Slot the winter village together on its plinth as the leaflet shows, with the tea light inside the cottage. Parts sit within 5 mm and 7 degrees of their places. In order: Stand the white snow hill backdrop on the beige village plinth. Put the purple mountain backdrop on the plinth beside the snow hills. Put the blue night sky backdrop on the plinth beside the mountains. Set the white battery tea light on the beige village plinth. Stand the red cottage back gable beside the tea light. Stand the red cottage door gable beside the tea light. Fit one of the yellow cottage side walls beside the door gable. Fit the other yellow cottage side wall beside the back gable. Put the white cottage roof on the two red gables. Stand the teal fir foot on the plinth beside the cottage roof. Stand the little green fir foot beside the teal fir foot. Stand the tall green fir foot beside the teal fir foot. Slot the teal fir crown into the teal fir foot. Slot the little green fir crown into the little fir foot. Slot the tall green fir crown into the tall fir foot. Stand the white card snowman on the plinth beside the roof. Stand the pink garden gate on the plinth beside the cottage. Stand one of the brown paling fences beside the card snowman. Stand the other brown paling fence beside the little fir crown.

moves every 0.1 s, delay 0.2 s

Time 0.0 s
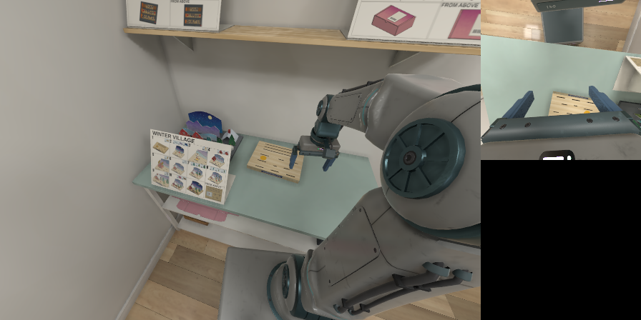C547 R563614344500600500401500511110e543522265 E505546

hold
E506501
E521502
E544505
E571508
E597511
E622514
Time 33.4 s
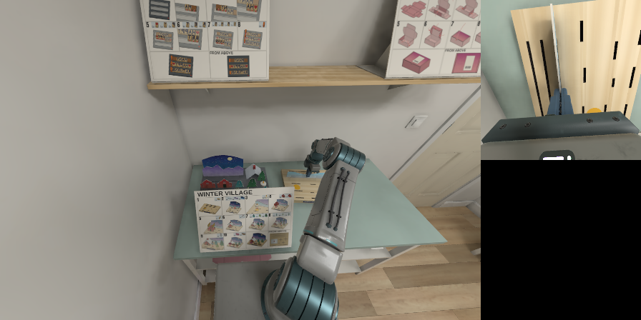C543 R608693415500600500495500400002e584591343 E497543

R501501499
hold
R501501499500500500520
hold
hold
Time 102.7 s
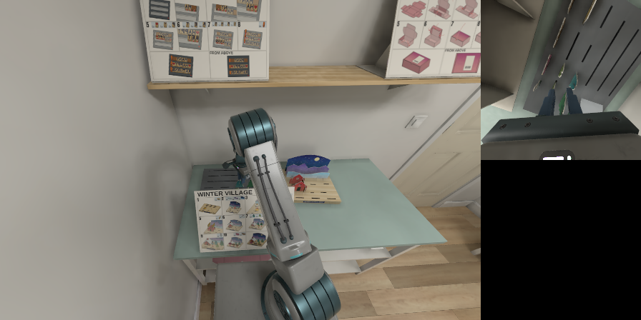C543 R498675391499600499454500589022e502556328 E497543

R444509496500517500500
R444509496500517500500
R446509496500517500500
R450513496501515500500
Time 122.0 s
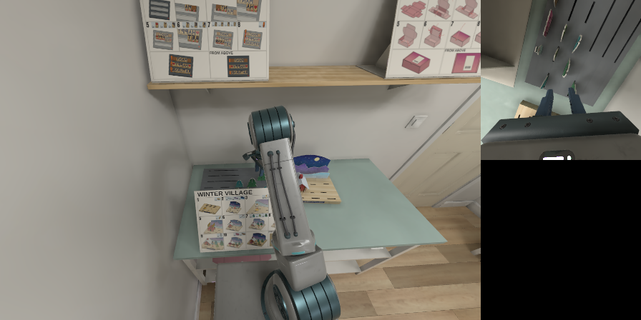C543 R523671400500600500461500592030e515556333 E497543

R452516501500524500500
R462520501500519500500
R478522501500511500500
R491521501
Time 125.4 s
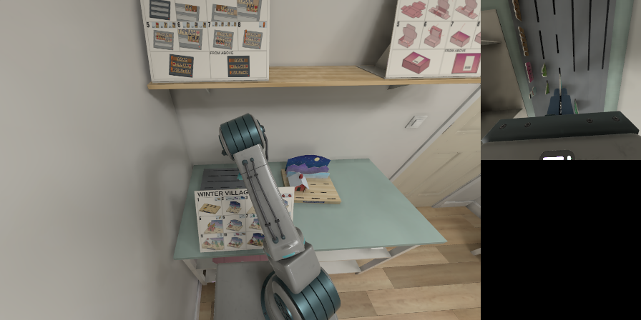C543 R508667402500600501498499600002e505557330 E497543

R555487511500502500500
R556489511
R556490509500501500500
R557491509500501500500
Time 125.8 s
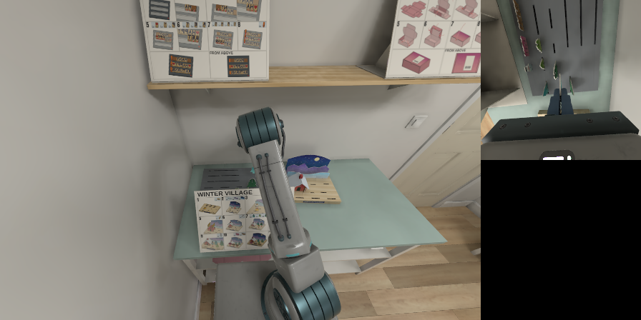C543 R530660406500600500500500600002e515555332 E497543

R557493507
R558494505500501500500
R558497502
R558499501500501500500
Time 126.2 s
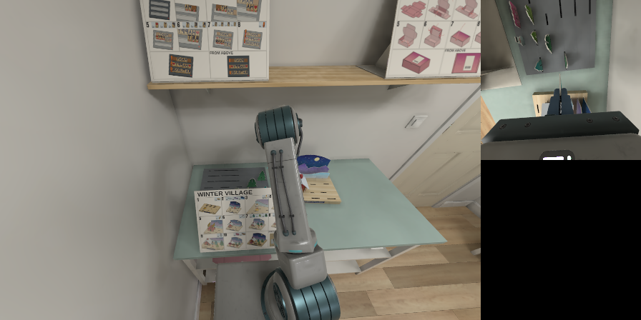C543 R553656409500600500501500600002e527556335 E497543

R557502499500502500500
R557503497
R557505494
R557507493500501500500
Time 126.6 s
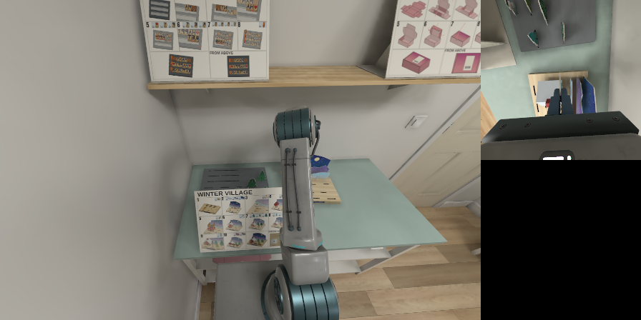C543 R577657408499600500503500600002e540559339 E497543

R557508492
R556510491500501500500
R552516492501502500500
R546526493
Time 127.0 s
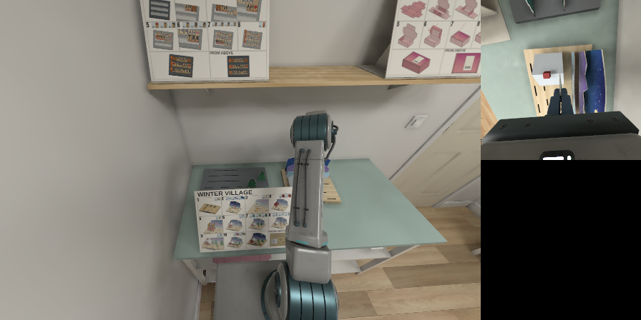C543 R600660404499600499504501600002e553564341 E497543

R532538496
R517546497500500500500
R505540499
R501529500
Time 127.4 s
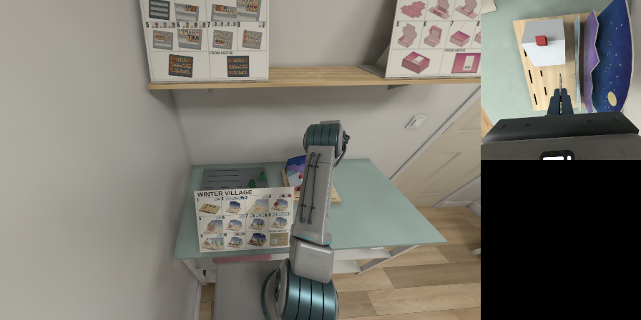C543 R614674402499600500505500600002e563574344 E497543

R500514500
hold
hold
hold
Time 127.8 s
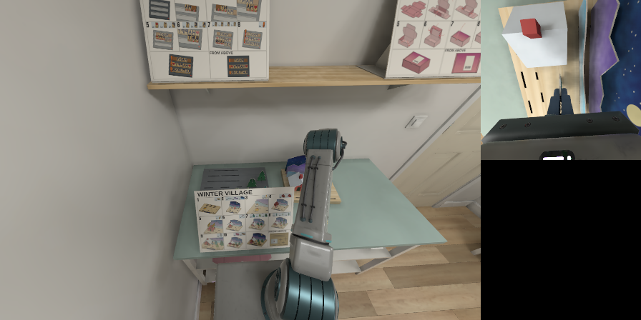C543 R615682402499600500505500600002e564578346 E497543

hold
R500503499
R500505499
R501507499
R501506500
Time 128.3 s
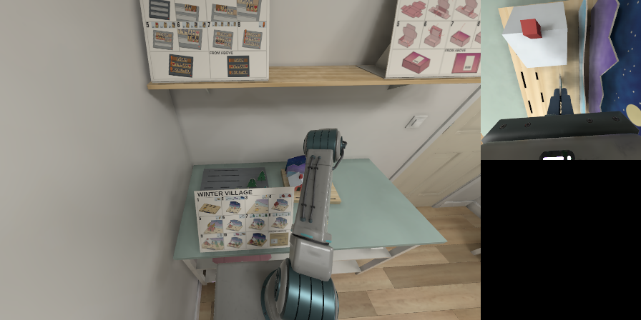C543 R615683402499600500505500600002e565578346 E497543

R500507500
R500507500
R500508500
R500507500
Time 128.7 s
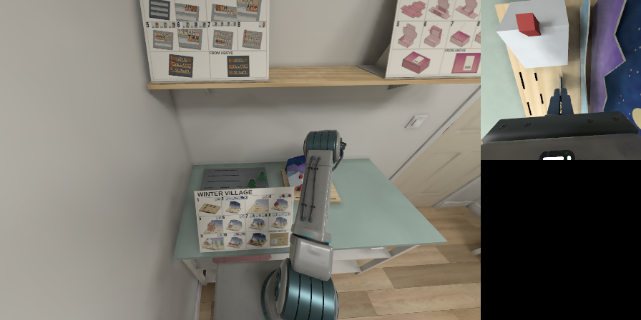C543 R615685402499600500505500600002e565580347 E497543

hold
hold
R500502500500500500520
hold
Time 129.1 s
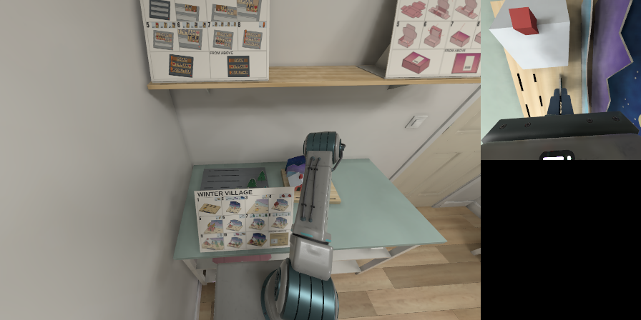C543 R615687402499600500505500600002e566581347 E497543

hold
hold
hold
hold
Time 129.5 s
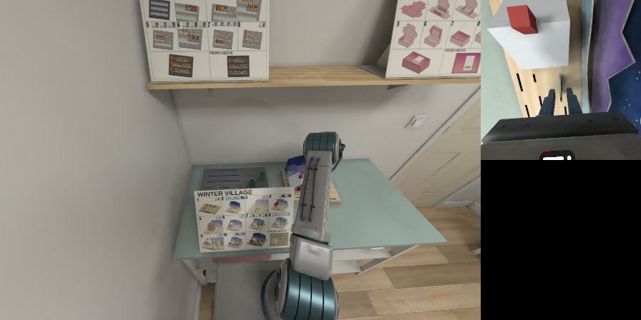C543 R615688402499600500505500600022e565581347 E497543

hold
hold
hold
R500489500
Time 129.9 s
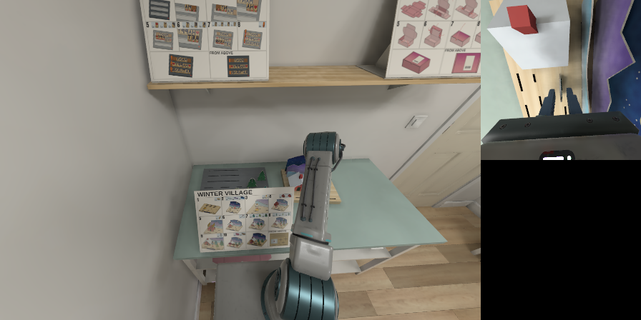C543 R615688402499600500505500600022e565581347 E497543

R499476499
R495460499
R487454498
R472460497e474470490
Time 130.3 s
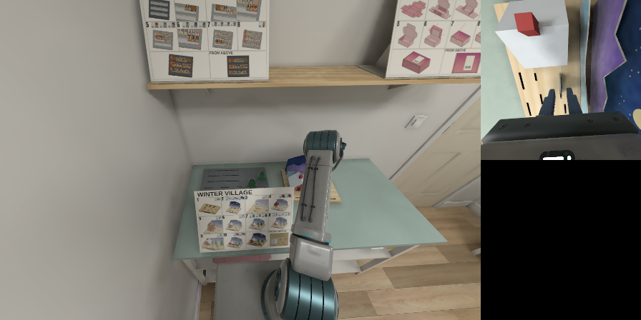C543 R614681402499600500505500600022e564575345 E497543

R456473494499499500500
R446486494
R443492493
R443496493500499501500
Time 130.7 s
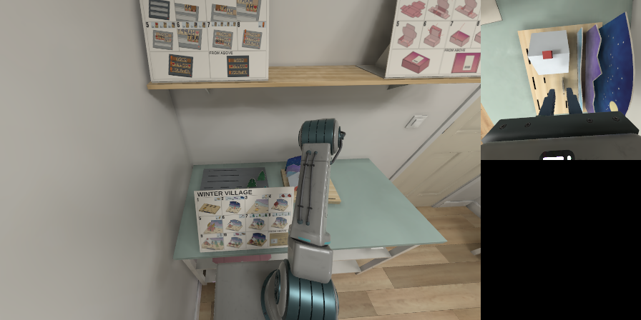C543 R601667400499600500505500600022e551563340 E497543

R442496493500498501500
R442498493
R442500493
R443502493499499500500
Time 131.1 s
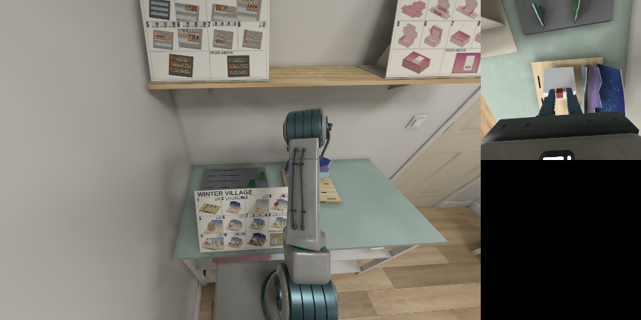C543 R578665398499600500503500600022e538555336 E497543

R443503493
R443505493500499500500
R443507493500499500500
R443510493500499500500
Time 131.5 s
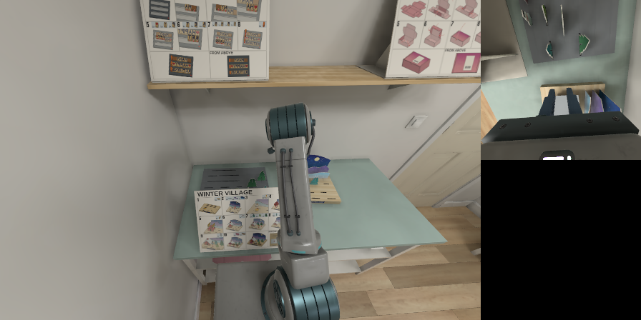C543 R554666395499600500502500600022e526552331 E497543

R443512493500499500500
R444513493500499500500
R445514493500499500500
R445515493500499500500
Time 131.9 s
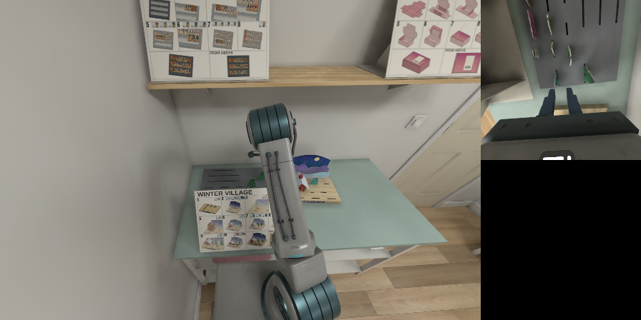C543 R531670393499600500500500600022e514552329 E497543

R445515493500499500500
R448518494500498500500
R456522495
R473524497
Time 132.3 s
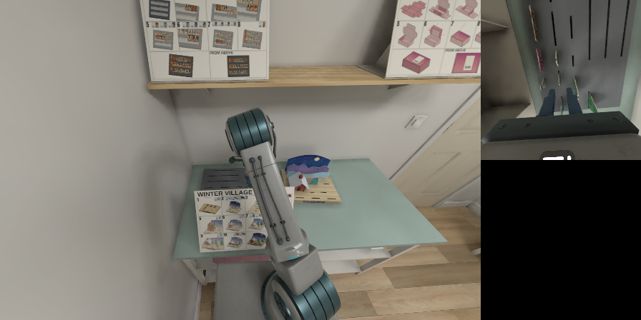C543 R508676390500600500499500600022e502556328 E497543

R489522499
R499514500
hold
R500500500500500500500
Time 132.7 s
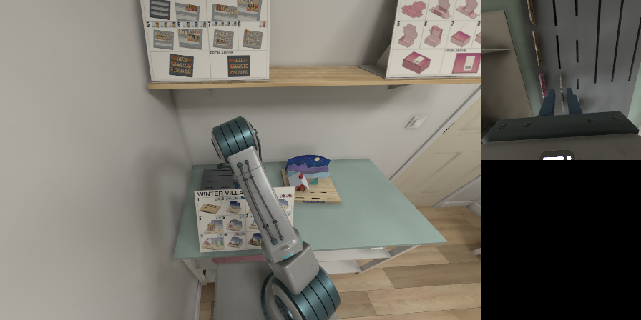C543 R498685389500600500498500600022e498561330 E497543

hold
hold
R501500500
hold
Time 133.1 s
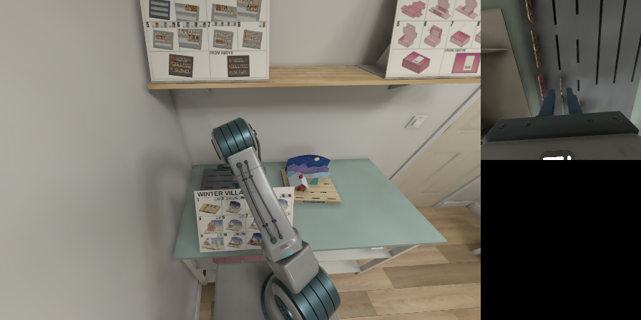C543 R498686389500600500498500600022e498562330 E497543

hold
R501508500
R501517500
R501520500
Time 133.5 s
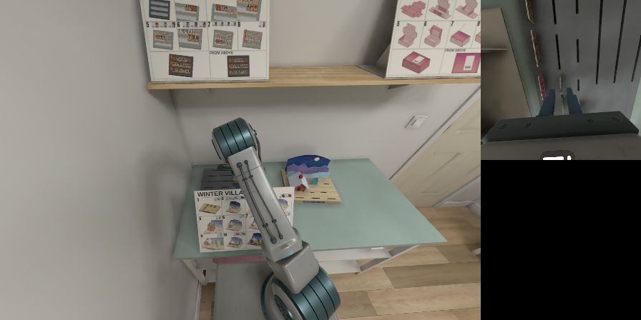C543 R499687389500600500498500600022e498562331 E497543

R500516500
R500508500
hold
hold
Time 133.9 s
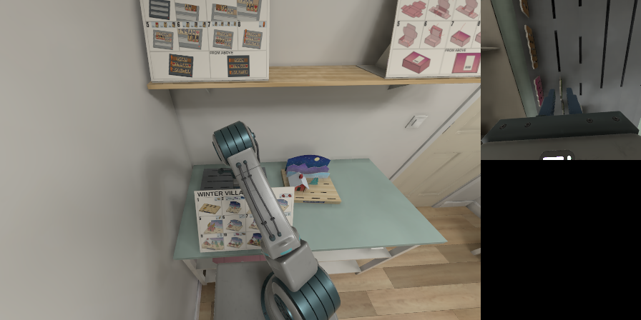C543 R499693389500600500498500600022e497566334 E497543

hold
R500500500500500500478
hold
hold
hold
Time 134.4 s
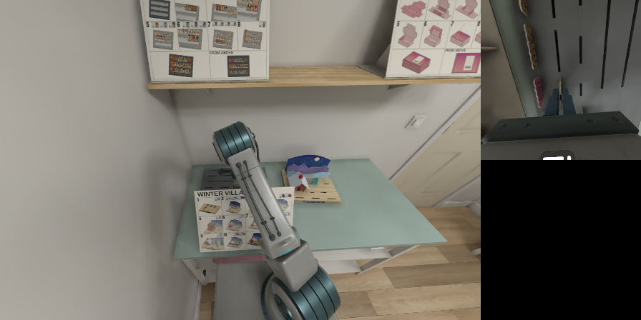C543 R499693389500600500498500600002e497566334 E497543

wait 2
R500489500
R502476499
R509462497
R519456495
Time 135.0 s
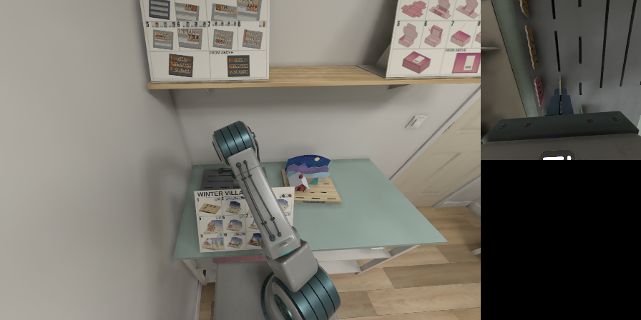C543 R499689389500600500498500600002e498563331 E497543

R533462492
R545471489499501500500
R552478487
R554480487500501500500
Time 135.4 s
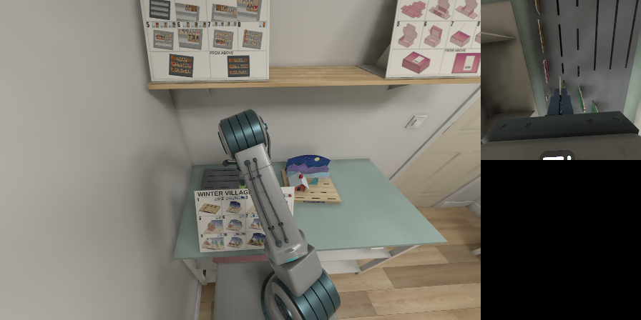C543 R511674386500600500498500600002e506552325 E497543

R553481487500501500500
R554482488
R555484489500501499500
R556487491500502499500
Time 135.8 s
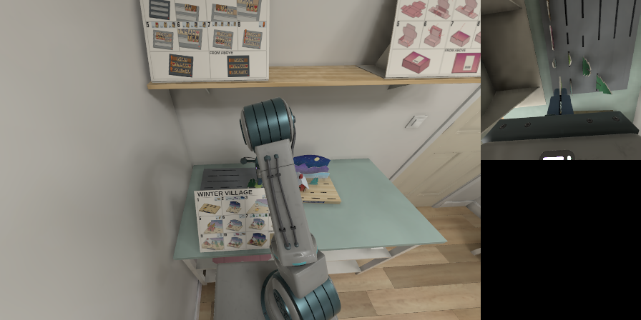C543 R533666380499600500500500600002e517544321 E497543

R556490493
R558494496
R558498499500501500500
R558502501
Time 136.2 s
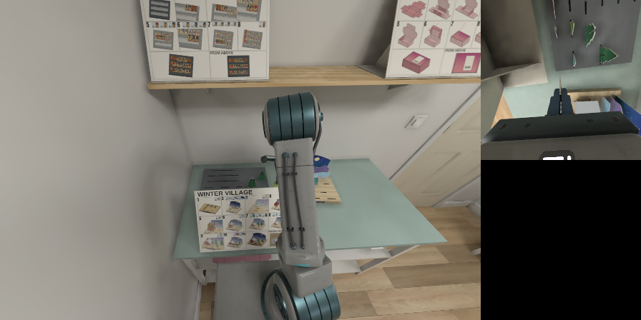C543 R556662377500600500501500600002e528541320 E497543

R557506504500501500500
R557509506500501500500
R556512508
R555515509500501500500
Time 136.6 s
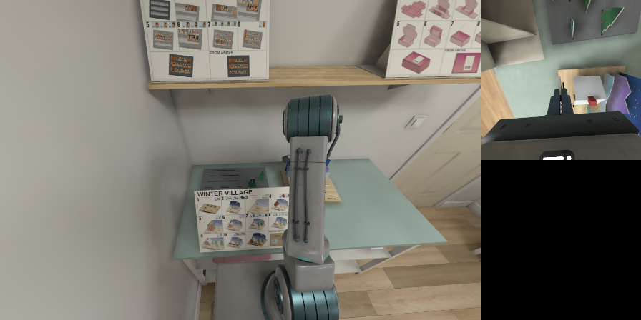C543 R580664378499600500503500600002e540546326 E497543

R555517511500501500500
R554518512501501500500
R554518512501501500500
R553518511501501500500
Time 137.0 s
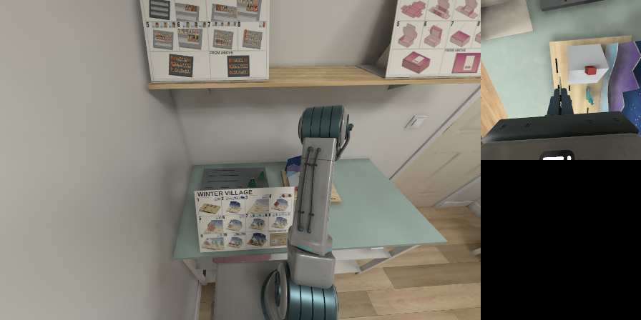C543 R602670382499600499504501600002e554556334 E497543

R550521510
R543525509500501500500
R526526506
R510523503
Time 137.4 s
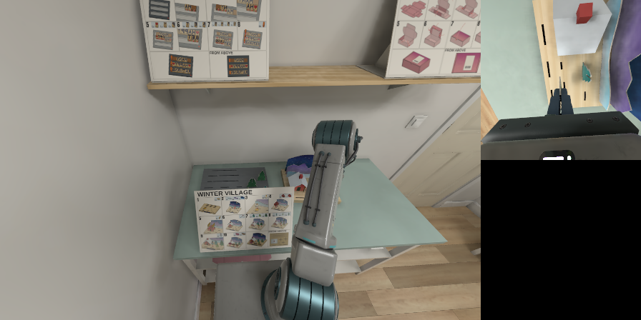C543 R623679386498600499505501600002e568569340 E497543

R501513501
hold
hold
R499500500
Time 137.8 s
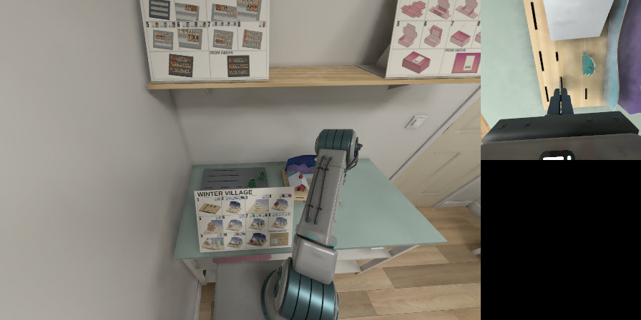C543 R625685386499600500506500600002e571574341 E497543

hold
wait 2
R500502500
R499505501
R499507501
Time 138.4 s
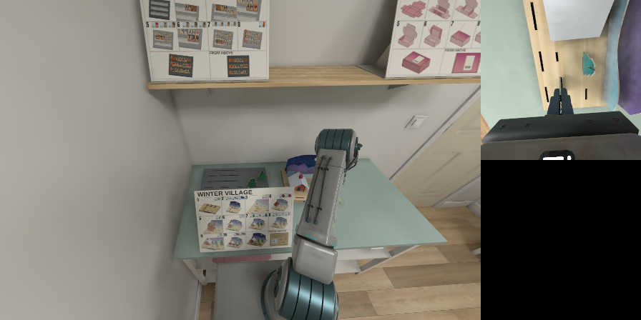C543 R625685386499600500506500600002e571574341 E497543

R500507501
R500507500
R500507499
R500507500
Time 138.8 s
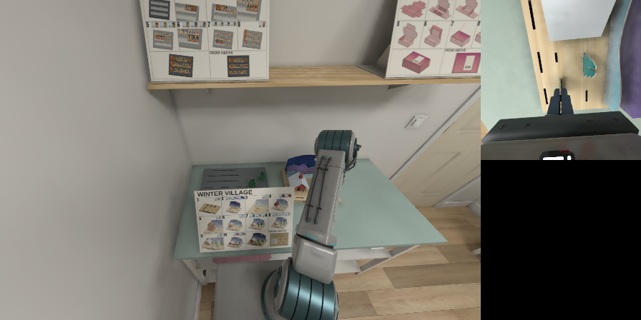C543 R625688387499600500506500600002e572576342 E497543

R500507500
hold
hold
R500502500500500500520
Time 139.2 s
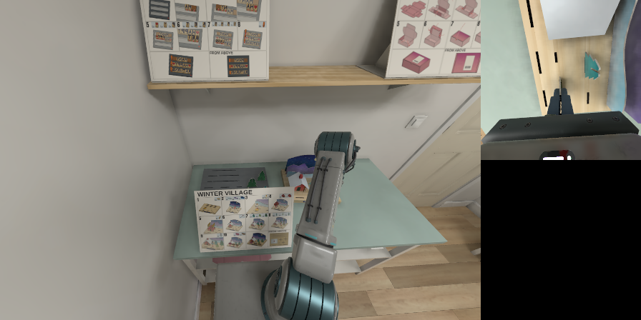C543 R625691387499600500506500600002e572577343 E497543

hold
R500502500
hold
hold
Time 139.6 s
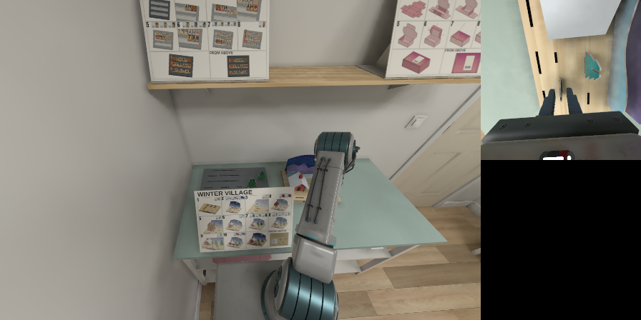C543 R625691387499600500506501600022e572578343 E497543

hold
hold
hold
hold
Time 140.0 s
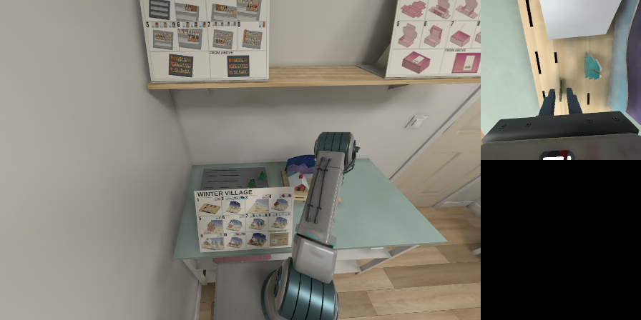C543 R625691387499600500506500600022e572578343 E497543

hold
R500489500
R499476500e492486496
R495460500e487476492
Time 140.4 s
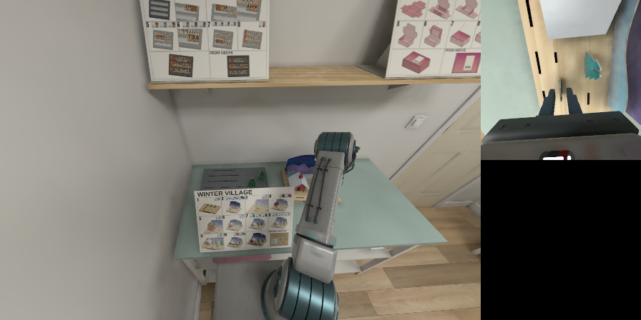C543 R625691387499600500506500600022e572577342 E497543

R487454501e482471490
R473457503e475469489
R459468505500499500500e469472491
R448479507e466476493
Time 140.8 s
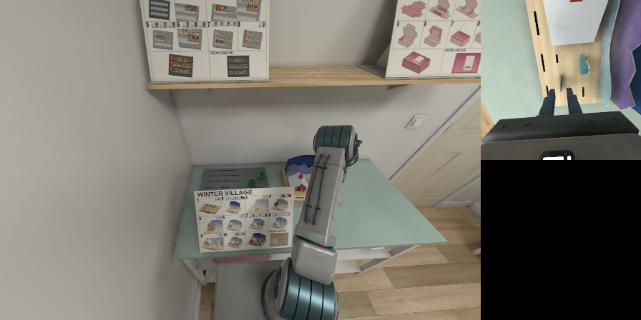C543 R622675387499600500506500600022e565566339 E497543

R445486507500498500500e465480494
R443490507
R443491507
R443493507499499501500
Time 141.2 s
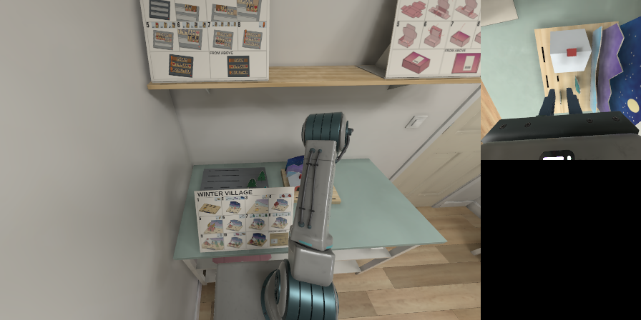C543 R601667390499600500504500600022e550557336 E497543

R443495507
R443497507500499500500
R443499507500499500500
R443503507500498500500
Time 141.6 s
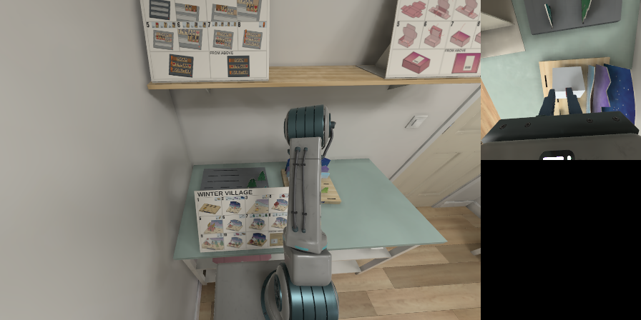C543 R577664393499600500503500600022e537553333 E497543

R443505508
R443508507
R443509507500499500500
R443510507
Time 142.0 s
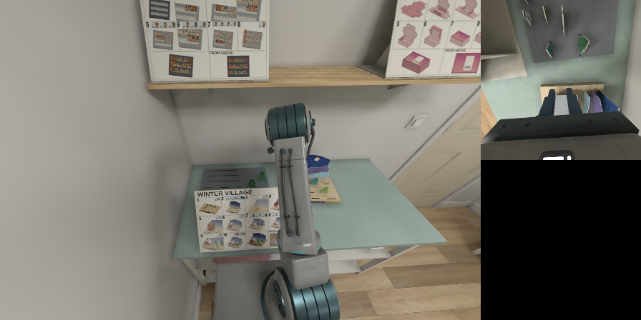C543 R554665397499600500501500600022e525553332 E497543

R444511507500499500500
R448516506500499500500
R455519506
R472522504500499500500
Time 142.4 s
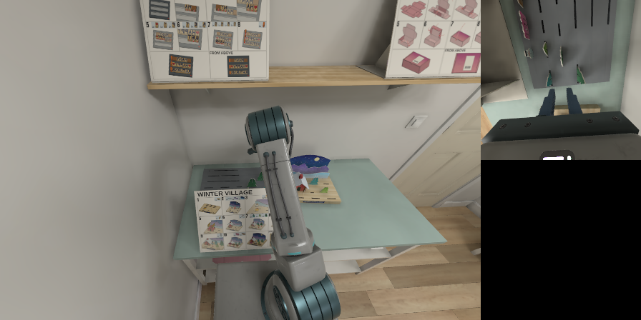C543 R534669399499600500500500600022e516555333 E497543

R489521502
R499514500
hold
hold
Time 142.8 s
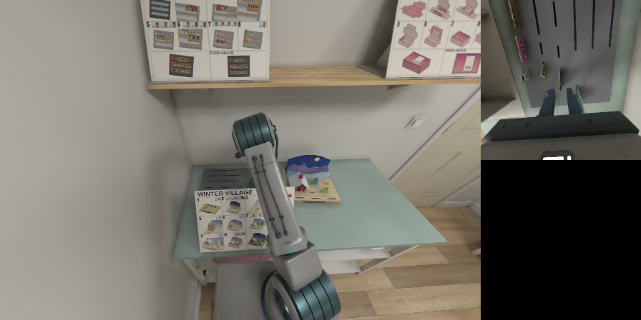C543 R521678401500600500498500600022e510562336 E497543

hold
R501500500
hold
hold
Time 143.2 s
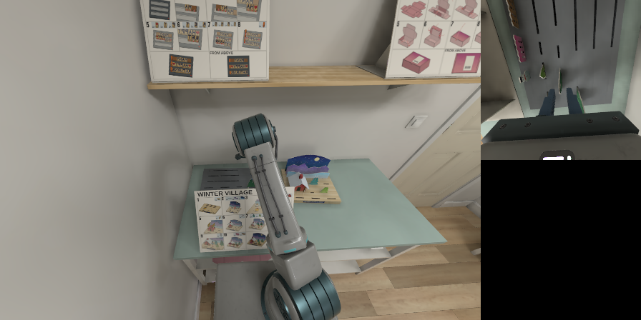C543 R521679401500600500498500600022e510561336 E497543

R499509500
R499517501
R499519501
R500515500
R500508499
